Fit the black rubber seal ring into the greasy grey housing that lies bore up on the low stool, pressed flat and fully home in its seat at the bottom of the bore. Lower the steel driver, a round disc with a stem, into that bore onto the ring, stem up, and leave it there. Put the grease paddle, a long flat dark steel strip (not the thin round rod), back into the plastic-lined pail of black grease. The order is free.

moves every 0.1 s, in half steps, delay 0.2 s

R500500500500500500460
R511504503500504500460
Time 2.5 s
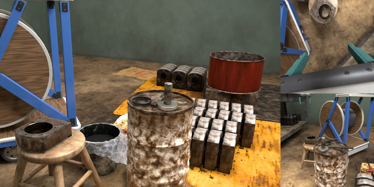C518 R373521478500600500541500409110

R530512508500508500460
R553526515500512500500
R575536520500518500500
R589542524500522500460
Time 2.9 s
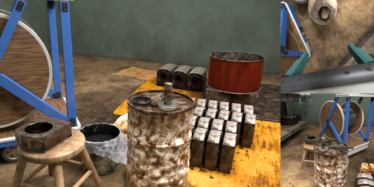C518 R377523479500600500537500407102

R593544526500524500460
R595544527500524500477
R595544527500524500500
R595544527499524498500
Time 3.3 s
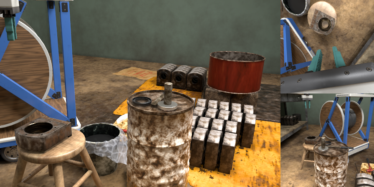C518 R397532485499600500520500402023

R595546527499522498500
R597544526500522500500
R597544526500524500500
R596544524499524498500
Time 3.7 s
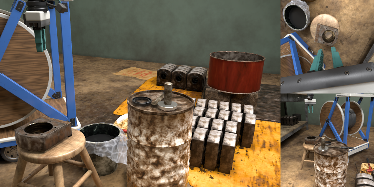C518 R415541490500600500505500400023

R594544525501524497500
R594544525502524499500
R595544527500524500500
R595546527499524498500
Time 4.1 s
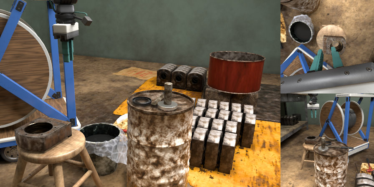C518 R439552497500600500484500401023

R595544527499524498500
R595546527500524500500
R594546525500524500500
R593548524499526498500
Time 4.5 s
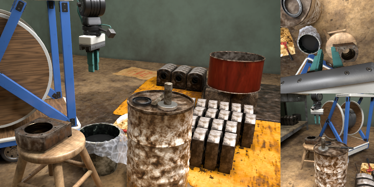C518 R461562503499600500466500406023

R592550525499526498500
R592552525500524500500
R592552525499524498500
R589552524501526497500
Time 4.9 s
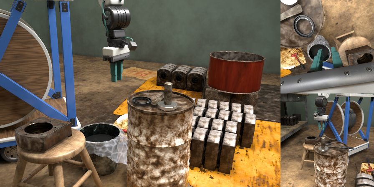C518 R481574509499600500448500415023

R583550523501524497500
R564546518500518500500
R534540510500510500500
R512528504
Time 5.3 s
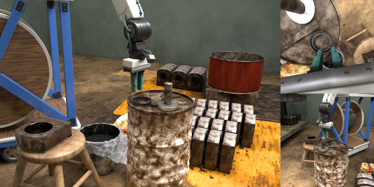C518 R500585514500600500433500425023

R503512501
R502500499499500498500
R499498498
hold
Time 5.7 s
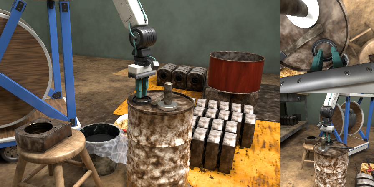C518 R503590515500600500431500427023

hold
R500500512500498500500
R502500531500496500500
R503504545500494500500
R503508552500494500500
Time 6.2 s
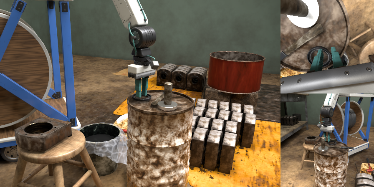C518 R503590516500600500432500427023

R500518539500496500500
R500528519500498500527
R500526504
R500514500
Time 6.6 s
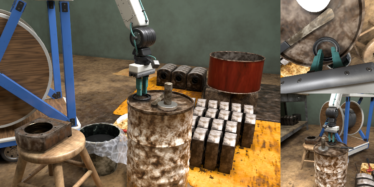C518 R503592525500600500434500425023

R502504499
R500502500
hold
hold
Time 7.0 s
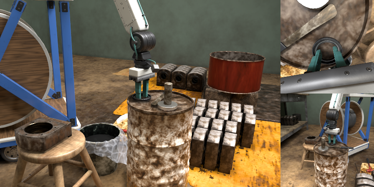C518 R503595526500600500435500424033

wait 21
R493484497
R482470492500502500500
R454470481500508500500
R424484473500514500500
R409492464500516500500
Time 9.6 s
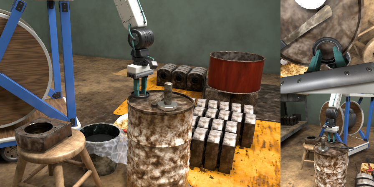C518 R500592524500600500434500425033

R404498464500516500500
R401504463500518500500
R403508462500518500500
R404514464501518502500
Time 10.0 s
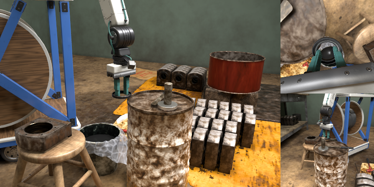C518 R480590517500600500425500434033

R402520465501518502500
R402522465500518500500
R405522466498518501500
R407522465498518501500
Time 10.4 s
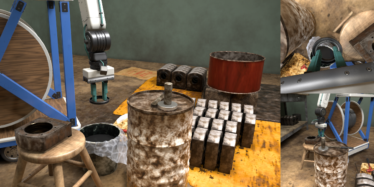C518 R459594509500600501416501445033

R405522466500518500500
R402522465500520500500
R404522464500520500500
R404522464500518500500
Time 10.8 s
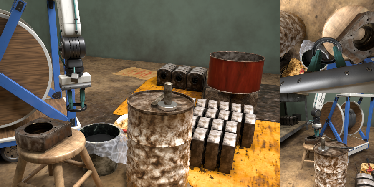C518 R437599501500600500409501458033

R405522466498518501500
R409522468499518503500
R419520469501516502500
R444524480500512500500
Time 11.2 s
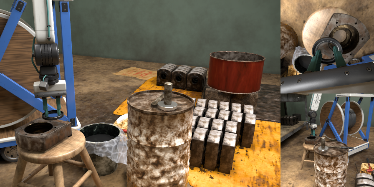C518 R416604493500600500404500471033

R472526489
R492518498500502500500
R497504499
hold
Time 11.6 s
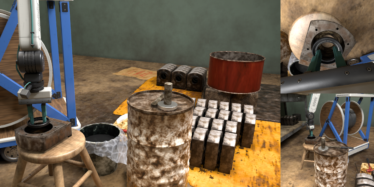C518 R406609489500600500402500478033

hold
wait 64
R500512500
R500524500
R499532503
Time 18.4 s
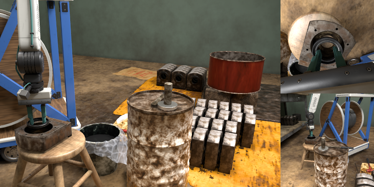C518 R406610489500600500402500478033

R500534500
R500532500
R500524500
R499518503
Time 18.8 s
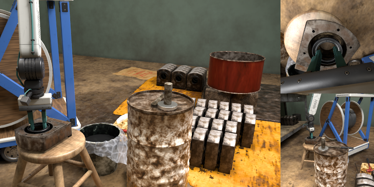C518 R406616489500600501402500478033

R500512500
R500510500
R500512500
R500518500
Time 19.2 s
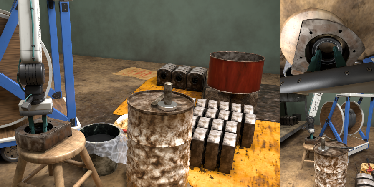C518 R406620489500600501402500478033

R500522500
R500526500
R500530500
hold
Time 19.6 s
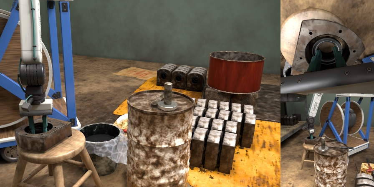C518 R406620489499600501402499479033

hold
R501526502
R501520502
hold
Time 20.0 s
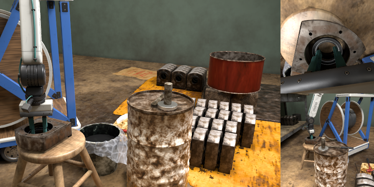C518 R406621489498600502402499479032

hold
hold
R499508503
hold
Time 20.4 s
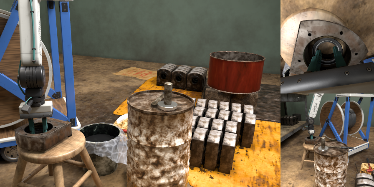C518 R406623489500600500402500479033

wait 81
R499508503500500500490
hold
hold
hold
hold
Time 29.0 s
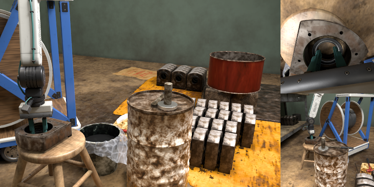C518 R406623489501600500402501479033

hold
R500490500
R500472500
R504452500500500500531
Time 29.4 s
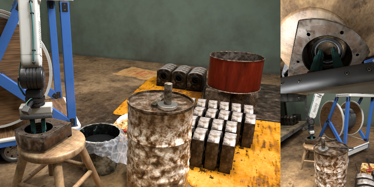C518 R406624489500600500402500479023

R515434502500498500500
R536430509498492501500
R567444514497486499500
R587458518497484499500
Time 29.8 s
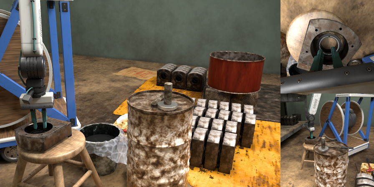C518 R408612490500600499403500477028

R594462521495482499500
R594460521495482499500
R592462522496482498500
R593462519496484498500
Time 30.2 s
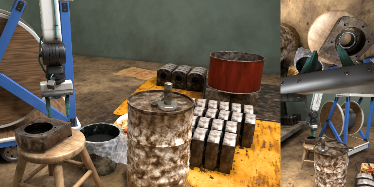C518 R427602494501600496406500465054

R593462519496484498500
R594462521496482498500
R594460521496482498500
R593460519495484496500
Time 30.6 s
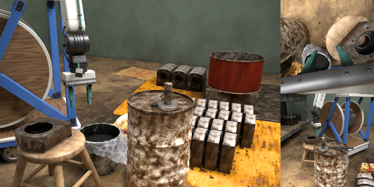C518 R448594499503600493412500453054

R591462520495484496500
R593462519496484498500
R595462518498486497500
R595464515498486497500
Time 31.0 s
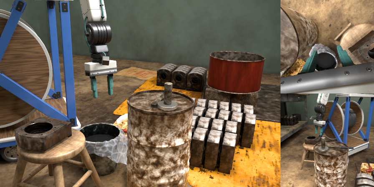C518 R468585503507599490419500442054

R597466510498486497500
R599468506499488498500
R599470502499488498500
R597474498500488500500
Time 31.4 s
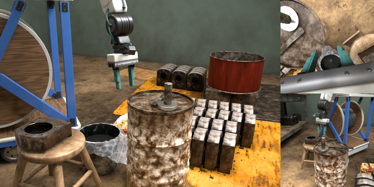C518 R490577506510599489425500434054

R597474491500490500500
R596476489500492500500
R592480490500492500500
R577486492500494500500
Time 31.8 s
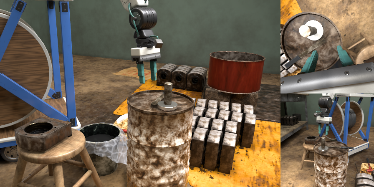C518 R512571505510599490431500428054

R551498493500496500500
R527506495
R511506498
hold
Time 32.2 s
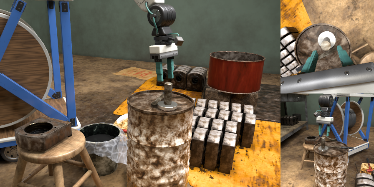C518 R526570504510599491434499425054

hold
hold
R502514496
R507532491
R508550493
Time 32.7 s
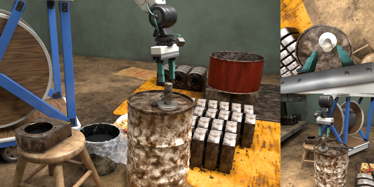C518 R527570504510599491434500425054

R508554493
R504548495
R502536496
R502518499
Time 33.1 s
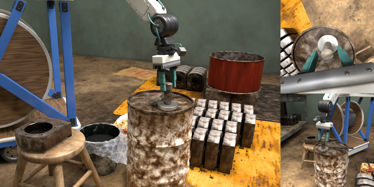C518 R528579502510599491434500425054

hold
R502498499
R500500500500498500460
R500500500500498500460
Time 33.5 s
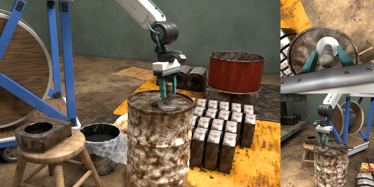C518 R529584502510599491434500425054

R500500500500500500460
hold
R500500500500500500461
hold
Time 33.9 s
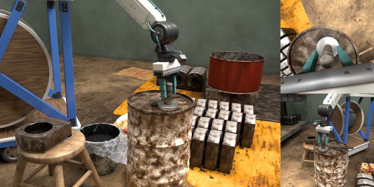C518 R529584502510599491434500425040

hold
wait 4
R495482499500502500500
R485466498
R456456493499504498500
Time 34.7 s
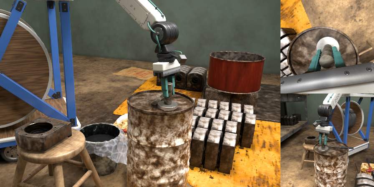C518 R529584502510599491434500425030

R425458491500508500500
R405466489501512502500
R402476491501512502500
R399488490500512500500
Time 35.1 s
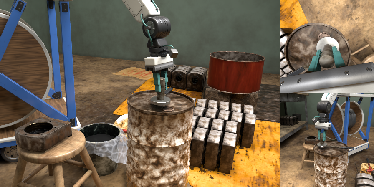C518 R519578501510599490432500427030

R399496490500512500500
R399506490500512500500
R401512489500514500500
R401516489501514502500
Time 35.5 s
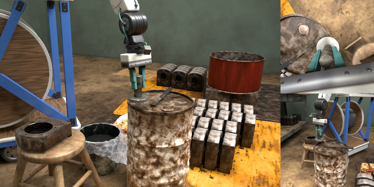C518 R497577498509599489425500434030

R401514489500514500500
R401514489500514500500
R399516490500514500500
R401516489500516500500
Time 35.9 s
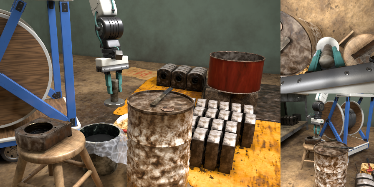C518 R475581496508599488418500442030

R401514489500516500500
R402514491501516502500
R402514491503516501500
R401516489500516500500
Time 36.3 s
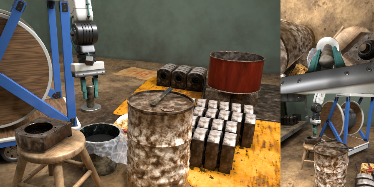C518 R453586493507599487412500452030

R401516489500518500500
R400516492500518500500
R401514489500518500500
R404514492500518500500
